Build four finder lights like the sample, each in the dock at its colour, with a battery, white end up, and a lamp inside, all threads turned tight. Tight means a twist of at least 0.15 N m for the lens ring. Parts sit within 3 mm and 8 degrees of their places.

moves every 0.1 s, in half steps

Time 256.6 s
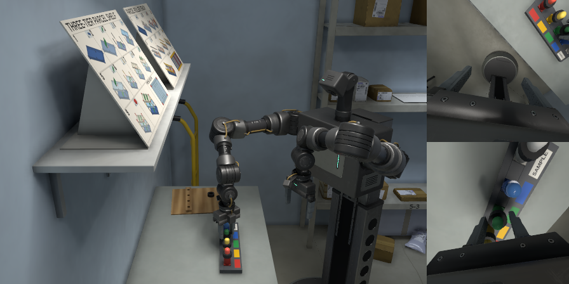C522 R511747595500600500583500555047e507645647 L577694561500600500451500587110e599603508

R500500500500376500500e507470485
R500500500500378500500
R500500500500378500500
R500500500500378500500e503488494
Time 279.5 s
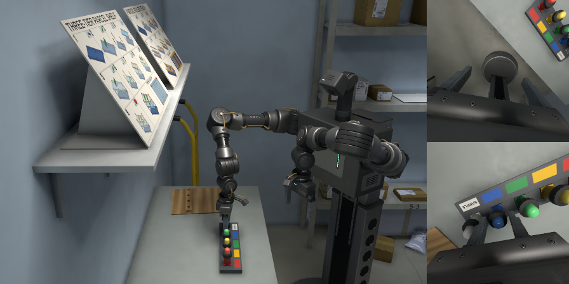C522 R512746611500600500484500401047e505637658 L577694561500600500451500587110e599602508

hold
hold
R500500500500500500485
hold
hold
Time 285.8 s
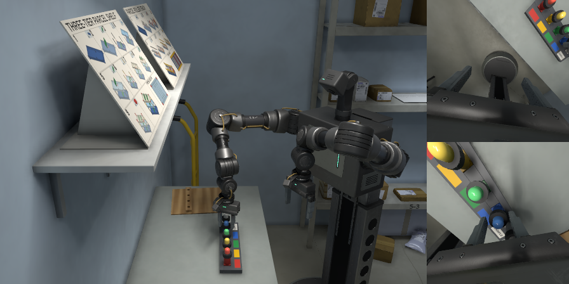C522 R512746611500600501404500528047e504639659 L577694561500600500451500587110e599602508

R500498500500376500500e500500502
R500498500500376500500e500500502
R500500500500378500500
R500500502500376500500e500500502
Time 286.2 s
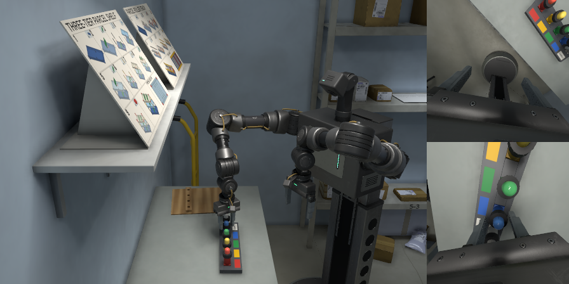C522 R512747611500600501415500447047e504639659 L577695561500600500451500587110e600603508

R500498500500378500500
R502500500500380498500
R500500500500402500500
R500500500500446500500
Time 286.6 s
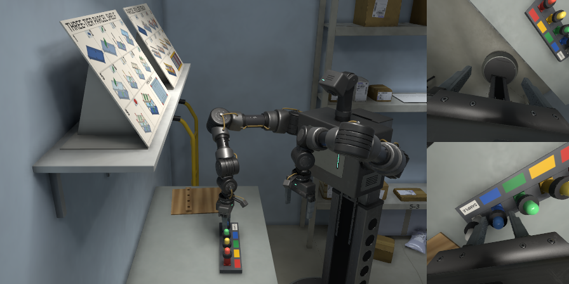C522 R512746611500600500477500403047e505637658 L577694561500600500451500587110e599602508

R500500500
hold
hold
R500500500500500500484
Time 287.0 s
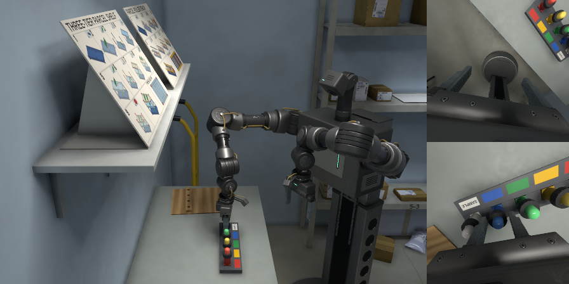C522 R512746611500600500485500401047e505637658 L577694561500600500451500587110e599602508

hold
hold
hold
R502500500500508500500
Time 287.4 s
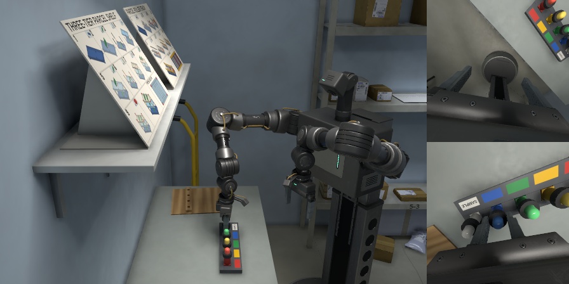C522 R512746611500600500485500401037e505637658 L577694561500600500451500587110e599602508

R502500500500548500500
R502500500500590500500
R502500500500616500500
R502500500500620498500
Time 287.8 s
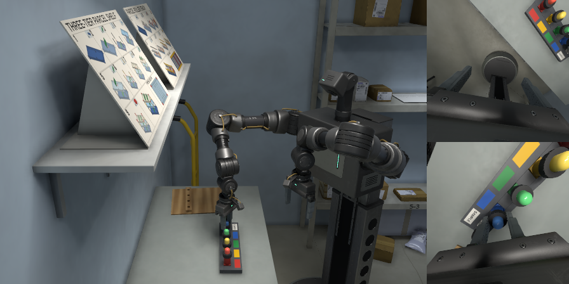C522 R512746611499600500440500420037e504640659 L577694561500600500451500587110e599602508

R500500500498624498500
R500500500498622500500
R502500500500624500500
R502500500500624500500e496518509
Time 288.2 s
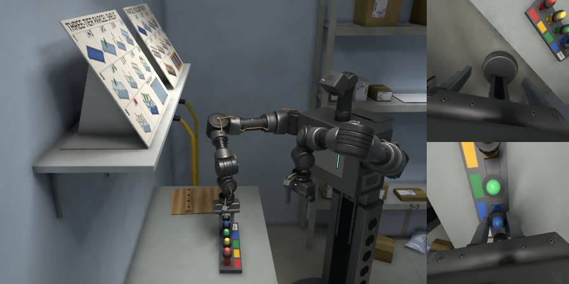C522 R512746611500600500400500502037e503645662 L577694561500600500451500587110e599602508

R502500500500622500500
R502500500500622500500
R502500500500622500500
R502500500500622500500
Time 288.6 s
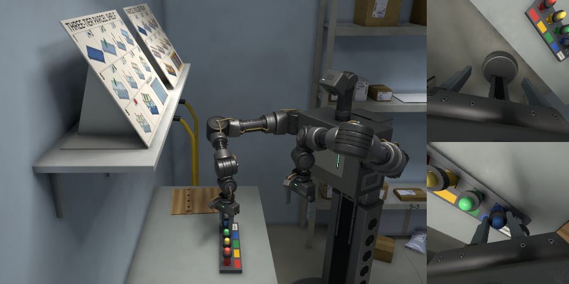C522 R512746611499600500426499568037e503649664 L577694561500600500451500587110e599602508

R500500500500622498500e499520506
R500502500498622498500
R500500500500622500500e501512508
R502500500500622500500e500498500
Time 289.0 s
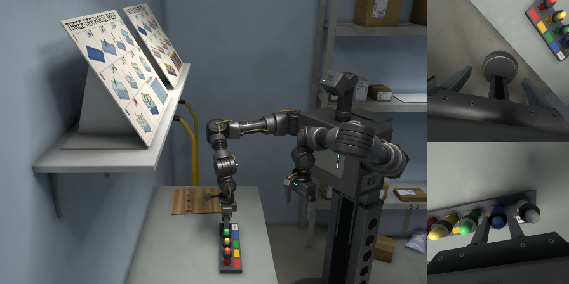C522 R512746611500600500511500599037e503653666 L577694561500600500451500587110e600602508

R502502500500622500500
R502502500500622500500e500504502
R500500500500622500500e500496500
R500500500500622500500
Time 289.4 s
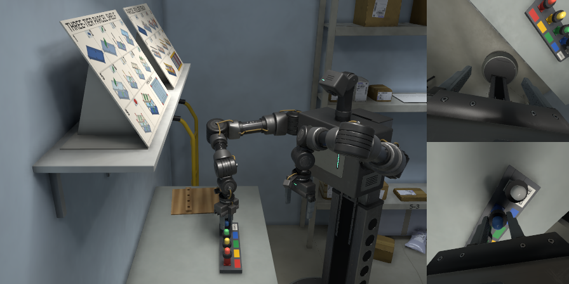C522 R512747611500600500581500559037e503653666 L577694561500600500451500587110e599602508

R500500500500622500500e500504500
R500502500500622500500e500496498
R500502500500624500500
R500502500500622500500e500502498
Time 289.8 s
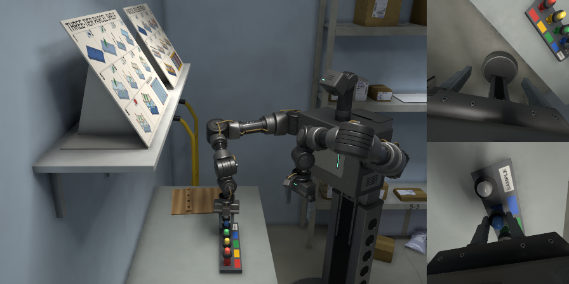C522 R512747611499600500598501479037e503653666 L577694561500600500451500587110e599602508

R500502500500624500500e500496498
R500500500500614500500
R502500500500578500500
hold
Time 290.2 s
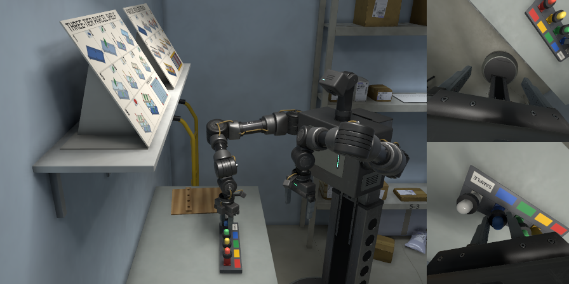C522 R512747611499600500566501425037e503653665 L577694561500600500451500587110e599602508

hold
hold
R500500500500500498510
hold
hold
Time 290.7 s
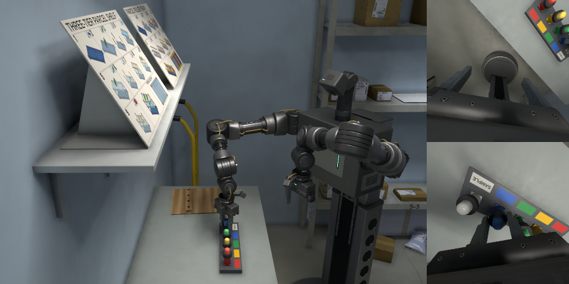C522 R512747611500600500565500424045e503654666 L577694561500600500451500587110e599602508

hold
R502500500500492500500
R502500500500454500500e499490494
R500500500500410500500
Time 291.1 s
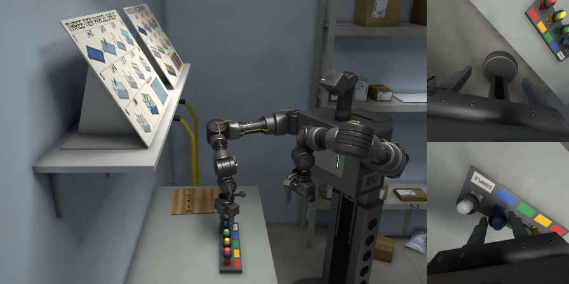C522 R512747611500600500573500432047e503653666 L577694561500600500451500587110e599602508

R500498500500386500500
R500498500500378500500e501474492 Le498498500
R500500502500376500500
R500500502500376500500
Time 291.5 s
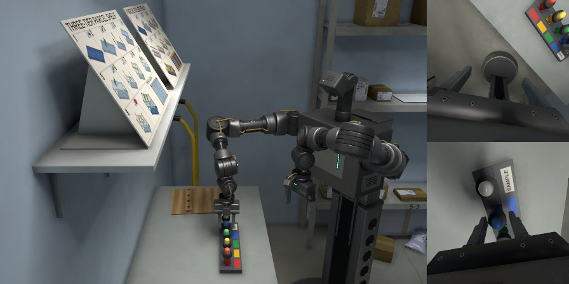C522 R512747611500600500600500505047e503649664 L577694561500600500451500587110e600602508

R500500500500376500500e499478492
R500500500500378500500
R500500498500378500500
R500500500500378500500e502474490
